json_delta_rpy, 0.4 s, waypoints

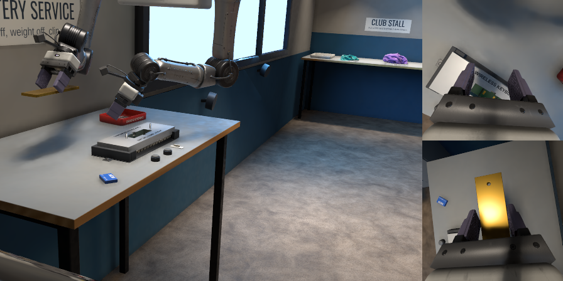R 447 -176 211, 64 -6 -76, -10 -99 0, 54. L 296 -45 118, 17 -52 -84, -94 -33 2, 66. Base. Camera 1587 646 442, -93 -26 -27, -29 96 5

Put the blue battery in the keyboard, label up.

{"right": {"position": {"x": 0.0, "y": -0.1, "z": 1.8}, "grip": 0.47}, "left": {"position": {"x": 140.2, "y": 62.1, "z": 1.1}, "rotation": {"roll": 0.3, "pitch": -0.8, "yaw": 13.0}}, "base": {"forward": -0.2, "left": 0.0, "turn_left": 0.0}}
